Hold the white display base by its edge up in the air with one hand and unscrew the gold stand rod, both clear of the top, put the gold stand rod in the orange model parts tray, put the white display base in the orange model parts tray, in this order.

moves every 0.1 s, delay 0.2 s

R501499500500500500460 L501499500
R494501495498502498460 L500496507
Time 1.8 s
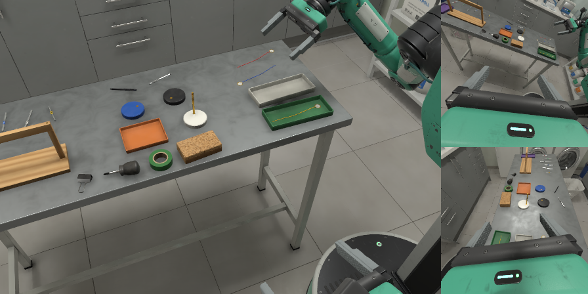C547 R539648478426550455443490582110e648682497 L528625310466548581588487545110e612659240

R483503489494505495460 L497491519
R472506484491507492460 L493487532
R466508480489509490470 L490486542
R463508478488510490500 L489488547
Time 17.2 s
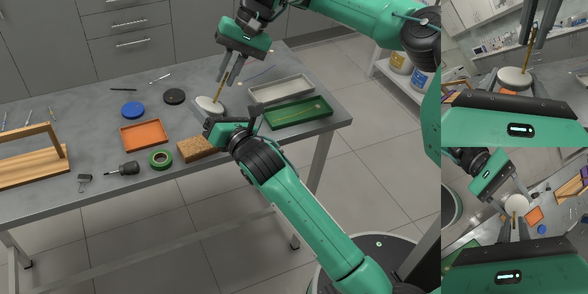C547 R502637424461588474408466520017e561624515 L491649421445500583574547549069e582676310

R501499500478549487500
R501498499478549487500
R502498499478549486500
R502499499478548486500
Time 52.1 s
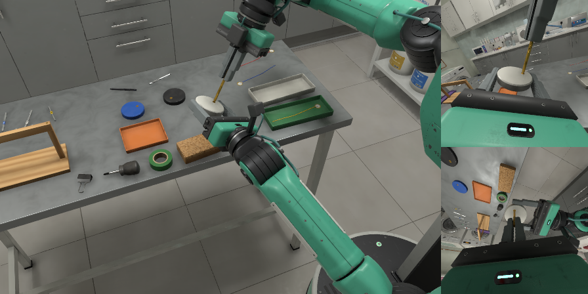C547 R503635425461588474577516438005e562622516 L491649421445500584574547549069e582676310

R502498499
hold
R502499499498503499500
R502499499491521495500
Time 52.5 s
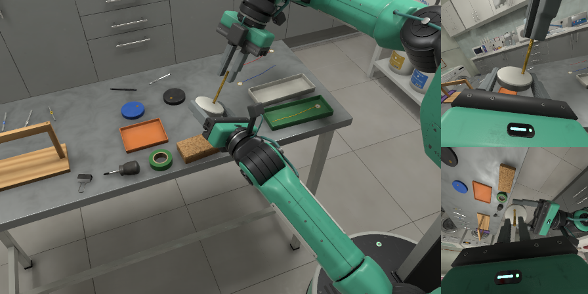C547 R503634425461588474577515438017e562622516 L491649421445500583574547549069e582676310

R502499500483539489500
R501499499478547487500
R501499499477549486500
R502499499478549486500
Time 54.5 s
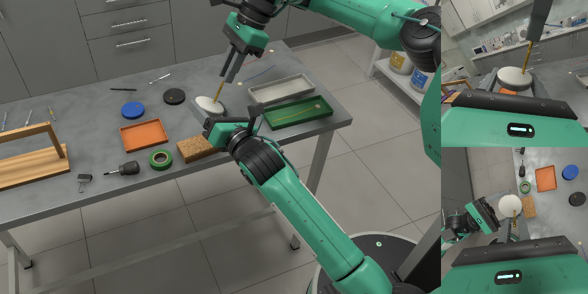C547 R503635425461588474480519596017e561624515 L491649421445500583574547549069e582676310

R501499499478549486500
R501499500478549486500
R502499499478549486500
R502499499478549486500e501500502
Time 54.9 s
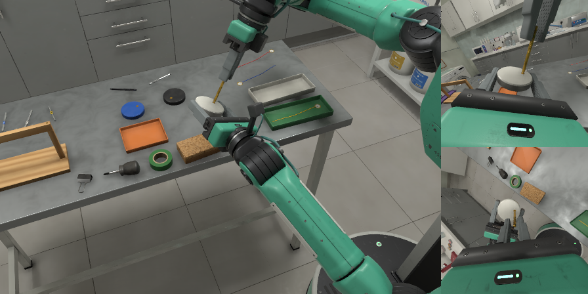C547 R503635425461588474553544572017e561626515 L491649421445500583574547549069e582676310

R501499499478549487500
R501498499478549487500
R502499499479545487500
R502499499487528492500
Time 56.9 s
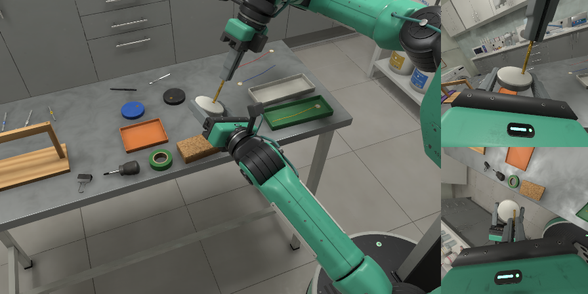C547 R504635425461588474523537590005e562624516 L491649421445500583574547549069e582676310

R501498499523451515500
R501498500522451514500
R502498500522451514500
R502498499522452515500
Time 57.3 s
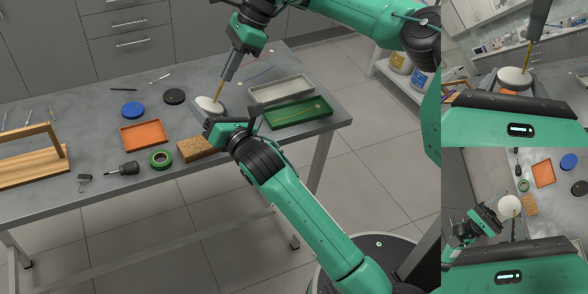C547 R503635425461589474457507590005e561624515 L491649421445500583574547549069e582676310

R502498499522451515500
R501498499522451514500
R501498499522451514500
R502498499522451514500
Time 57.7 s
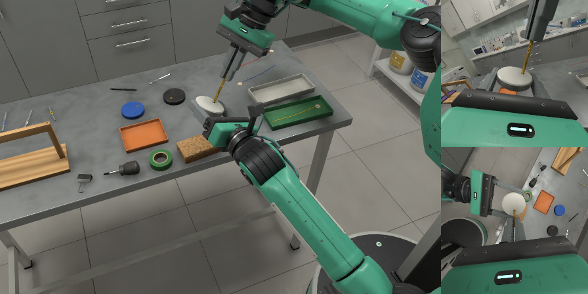C547 R503635425461588474411471534005e562623516 L491649421445500583574547549069e582676310

R502498499522451514500
R502498499522452514500
R502498499522451514500
R502498500522451514500
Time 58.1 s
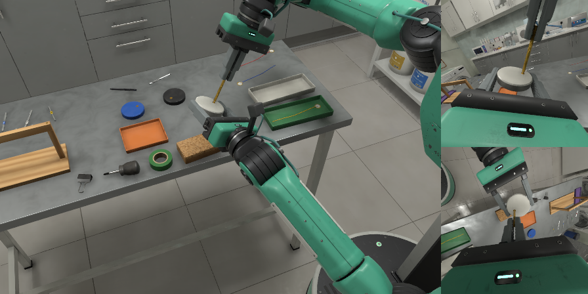C547 R503635425461588474429453447005e562623516 L491649421445500584574547549069e582676310

R502498500522451514500
R502498499522451514500
R502498499522451514500
R502498499523451514500
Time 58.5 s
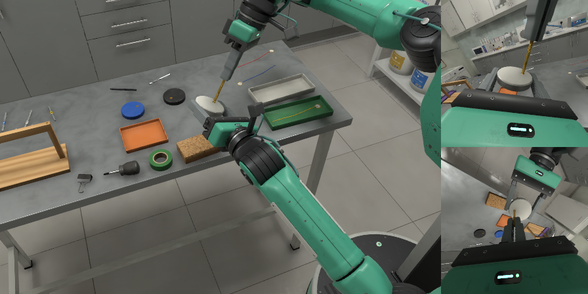C547 R503635425461588474496470405005e562623516 L491649421445500584574547549069e582676310

R502498500522451514500
R502498500522451514500
R502497500521455514500
R502497499513472509500
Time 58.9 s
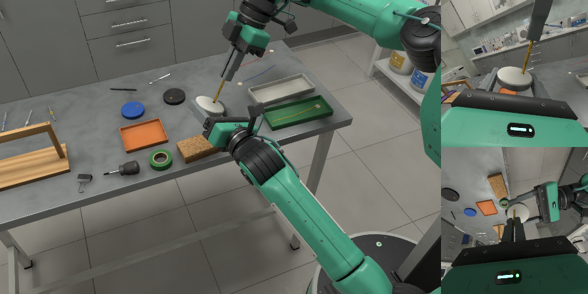C547 R503635425461588474559502419005e562622516 L491649421445500583574547549069e582676310

R502498499505490503500
hold
hold
R502497500500500500512
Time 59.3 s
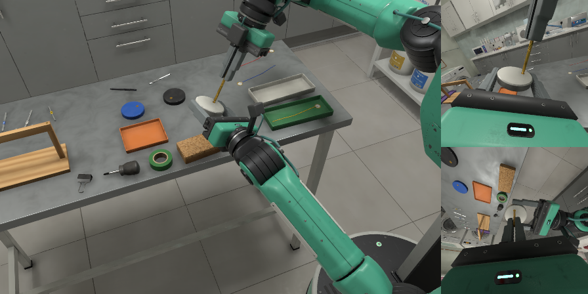C547 R504635425461588474576516437005e562622516 L491649421445500584574547549069e582676310

hold
hold
hold
R502499499498503499500
R502499499490520495500
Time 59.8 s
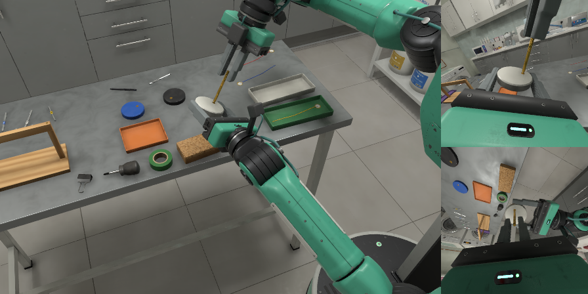C547 R504634425461588474576516437017e562622516 L491649421445500583574547549069e582676310

R501499499482539489500
R501499500479547486500
R501499499478548486500
R502499499478549486500
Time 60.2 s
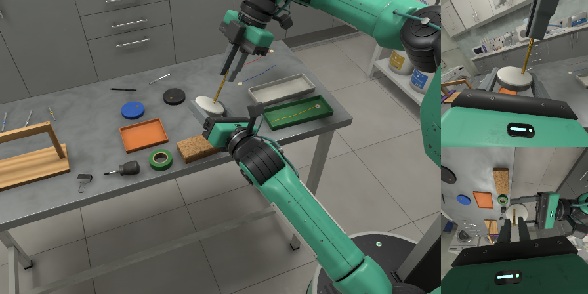C547 R504634425461588474547495412017e562622516 L491649421445500583574547549069e582676310

R502499499478549486500
R502499499478549486500
R502499499478549486500e501497501
R502499500477549487500
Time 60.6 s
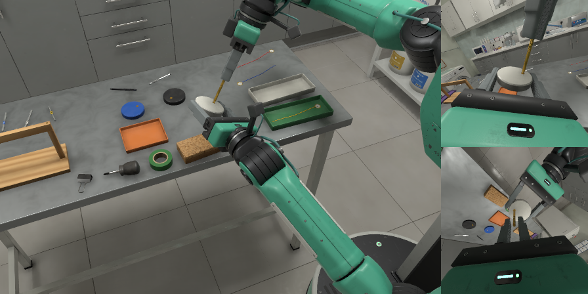C547 R504634425461588474473462411017e561623516 L491649421445500583574547549069e582676310

R502498500477549487500
R502499499478549486500
R501499499478549486500
R500499499478549486500
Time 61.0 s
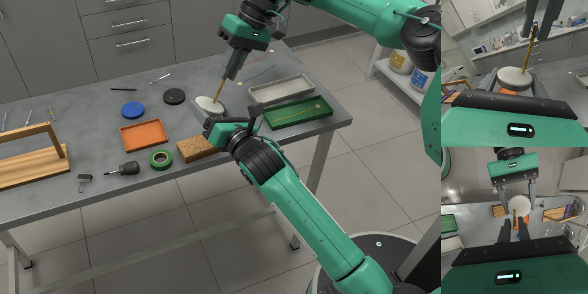C547 R504634425461588474417454470017e562622516 L491649421445500583574547549069e582676310

R501498499477549486500
R502498499477549486500
R502499500478549486500
R502499499478548486500
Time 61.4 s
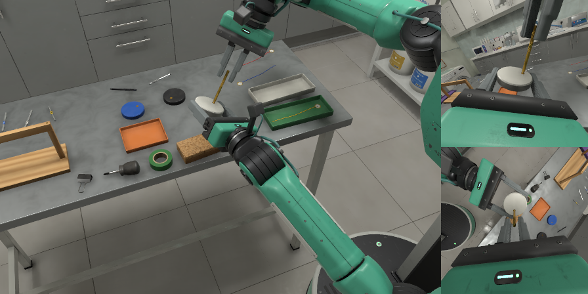C547 R503634425461588474415477548017e562623516 L491649421445500583574547549069e582676310

R502499499478548487500
R502498499478549487500
R501498500478549486500
R501499499478549486500
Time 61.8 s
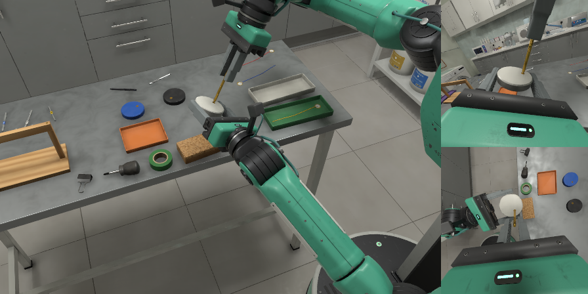C547 R504634425461588474470515594017e562623516 L491649421445500583574547549069e582676310

R501499499478549486500
R502499499478549486500
R502499500478549486500
R502499500478549486500
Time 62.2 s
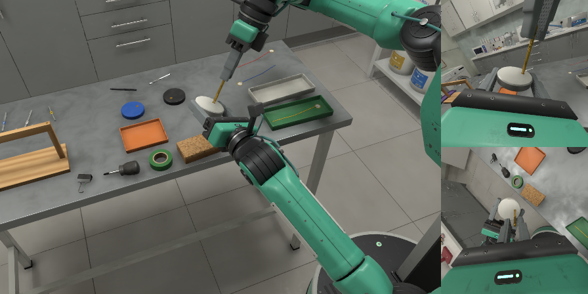C547 R503634425461588474544543579017e561625515 L491649421445500583574547549069e582676310

R501498500477549486500
R501498499478549486500
R502499499479546487500
R502499499487528492500
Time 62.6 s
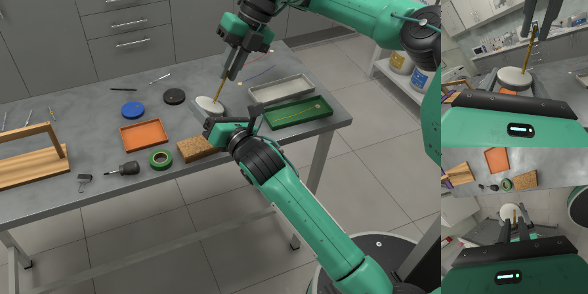C547 R504634425461588474591540500017e561626515 L491649421445500583574547549069e582676310

hold
R502498499499501500500
R501499499500500500483
hold
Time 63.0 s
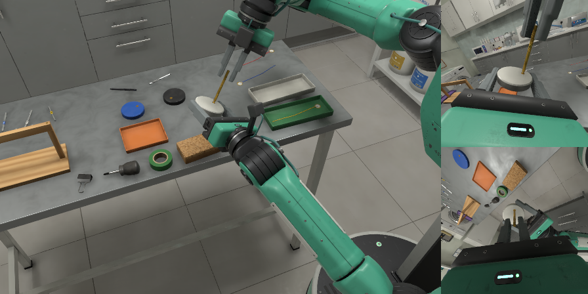C547 R504634425461588474591532473017e561626515 L491649421445500583574547549069e582676310

hold
hold
R502498499502497501500
R502498499509481506500
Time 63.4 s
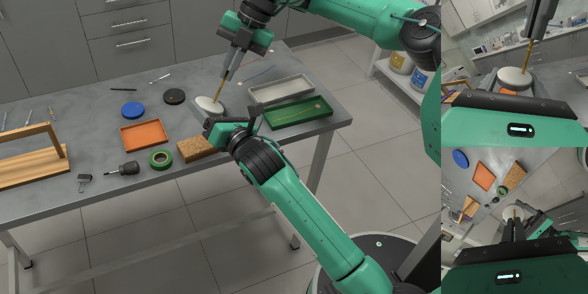C547 R504634425461588474591532473005e561626515 L491649421445500583574547549069e582676310

R502499499516465511500
R502499500519457513500
R502498500521455513500
R501498500521456513500
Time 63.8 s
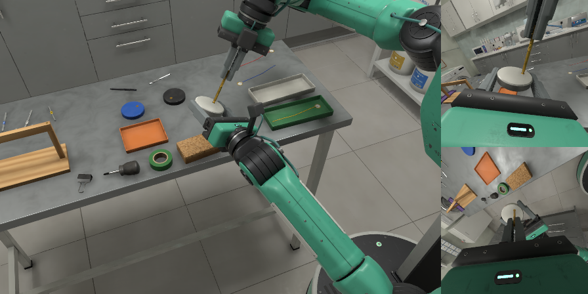C547 R504634425461588474589543512005e561625515 L491649421445500584574547549069e582676310

R501498499520456513500
R501498499520455513500
R502498500521455513500
R502498500521455514500
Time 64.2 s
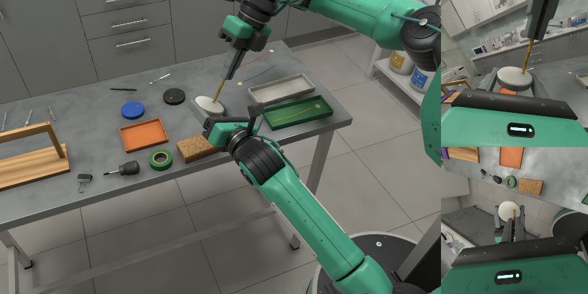C547 R504634425461588474542542581005e561625515 L491649421445500583574547549069e582676310

R502498499520455514500
R502498499520455513500
R501498499520456513500
R501498499520455513500
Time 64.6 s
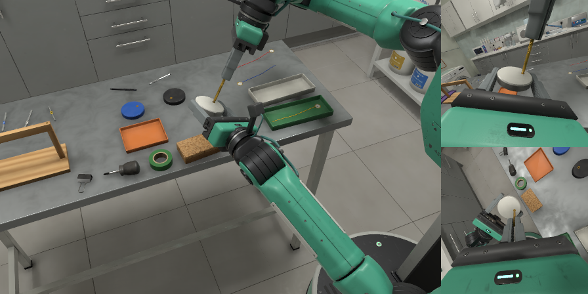C547 R504634425461588474481520596005e561624515 L491649421445500583574547549069e582676310

R502498500520455513500
R502498500520455513500
R502498499521455514500
R502497499521455514500
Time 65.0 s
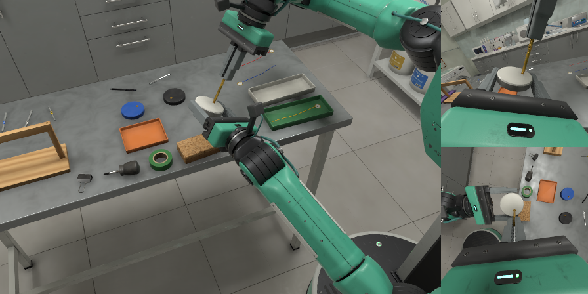C547 R504634425461588474419481555005e562623516 L491649421445500583574547549069e582676310

R502498499520455513500
R502498499520455512500
R502499500519459512500
R501499499512474508500
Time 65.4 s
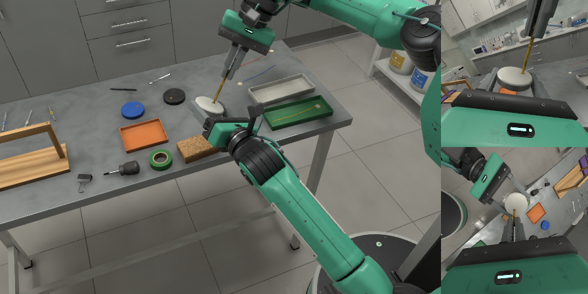C547 R504634425461588474409458494005e562623516 L491649421445500583574547549069e582676310

hold
hold
hold
R505489503
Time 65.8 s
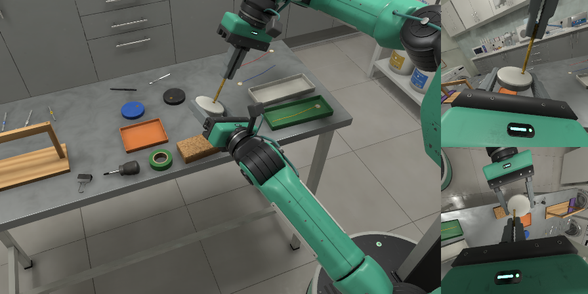C547 R504634425461588474421453460005e562623516 L491649421445500583574547549069e582676310

R506481507499501500500
R499486509497507499500
R490497508495514498500
R483505508494517498500
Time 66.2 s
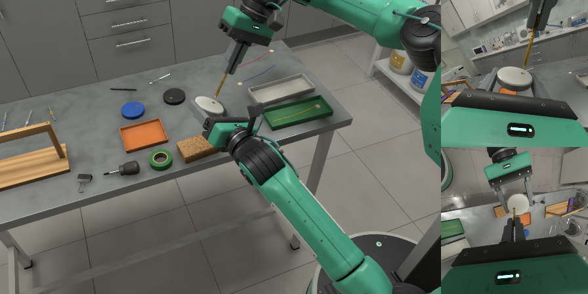C547 R505629427461588474420453463005e563621517 L491649421445500583574547549069e582676310

R479507508493518498500
R479507509493517499500
R479507509493517499500
R480507509493517499500 L502498499502500497500
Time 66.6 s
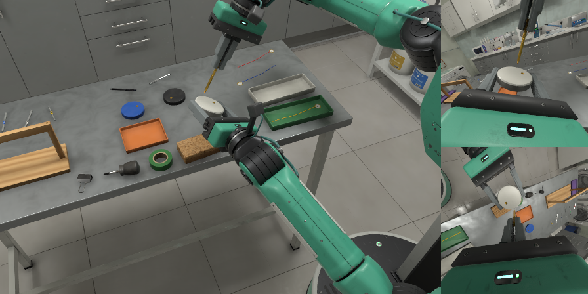C547 R496632431458587476412454489005e564621517 L491649421445500583574547549069e582676310

R480508508492517499500 L502498499505500493500
R479509508492517499500 L502498500506500491500
R479510508492517499500 L502499500506500491500
R479511508492517499500 L501498499507500491500
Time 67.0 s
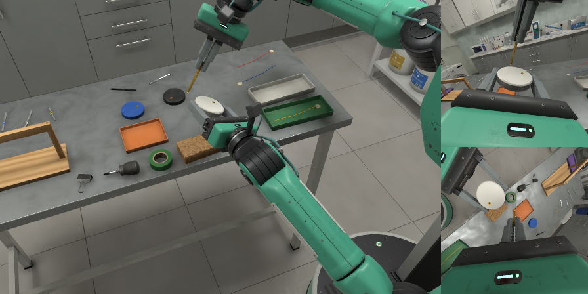C547 R487636435454586478411457517005e564623517 L491649421445500584577539551069e583677312

R480512508492517499500 L502498499506500491500
R480514507492516499500 L502498500506500491500
R479515507492516499500 L502498500506500491500
R478517508491517499500 L502499500506500491500
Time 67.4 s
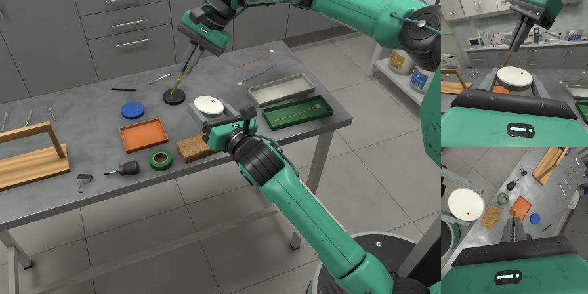C547 R477642439450584480418463544005e562626516 L491649421445500584581523553069e585680315

R478519507491517499500 L501498499506500491500
R478521507491516500500e495510495 L502498499506500492500
R478522507492516500500e495510495 L502498500505500493500
R478522507491516500500 L502498500503500496500
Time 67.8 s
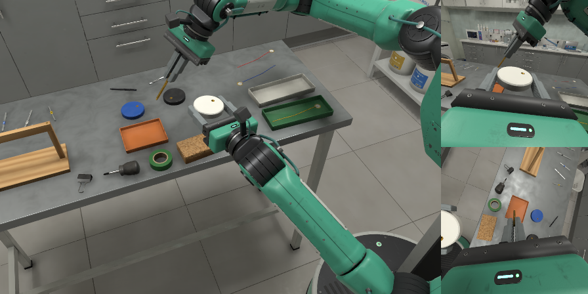C547 R466651442447583481432472567005e561630514 L491649421445500584583507555069e587682318

R478524506490516500500
R478527506491516500500
R478527506491516500500
R478527506490516500500
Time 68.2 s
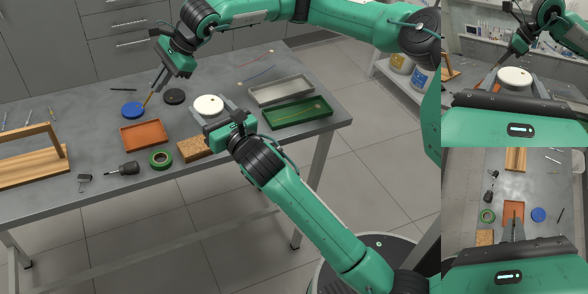C547 R456662445444581483450483585005e558636511 L491649421445500584584500555069e588682319

R479526506490516500500
R483521504492513500500
R488515503495509501500
R495506502498505501500 L502498499
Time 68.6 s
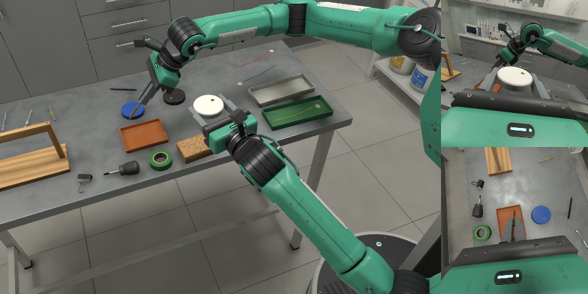C547 R446674448441580485472497596005e556644506 L491649421445500584584501555069e588682319

R500500500
R502498499500500500500
hold
hold
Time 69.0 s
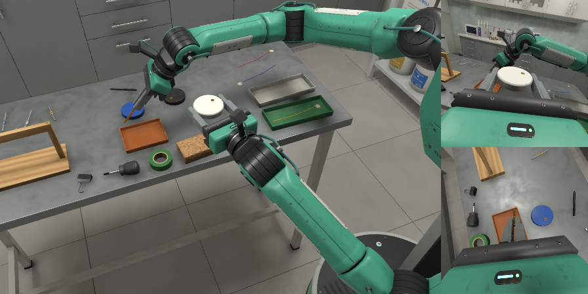C547 R444677448440579487478500597005e555645505 L491649421445500584584501555069e588682319

R501498500
hold
hold
R500506500500500500507
R499515502
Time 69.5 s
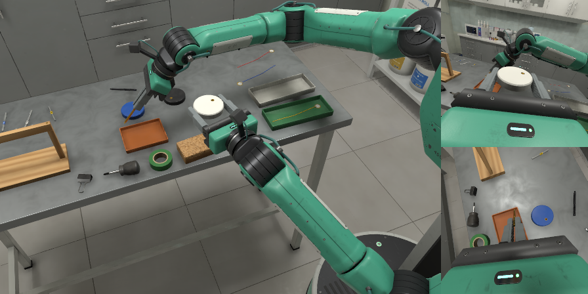C547 R444677448440579486478500597005e555645505 L491649421445500584584501555069e588682319

R501519503
R504518503
R509516503
R514515503
